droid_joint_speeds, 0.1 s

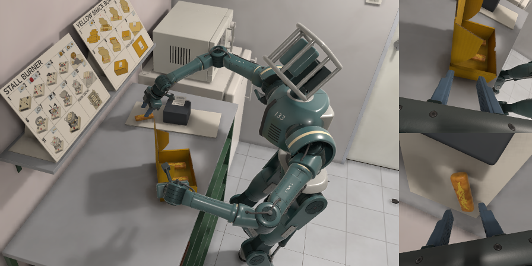R joints 93 54 -107 78 -110 60 -163, 606 -421 75, 40 -22 -89, -20 92 -32, 45. L joints 71 45 -61 73 -61 82 -66, 546 182 175, -3 -77 -64, -100 1 4, 40. Torso joints 401. Base. Camera 666 1218 1308, -16 -75 -64, -99 16 5

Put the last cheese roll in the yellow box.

[-0.04, -0.01, 0.00, -0.06, 0.00, -0.06, -0.03, 0.60, 0.00, 0.00, 0.00, -0.01, 0.00, 0.00, -0.01, 0.63, 0.000, 0.000, 0.000, 0.00]
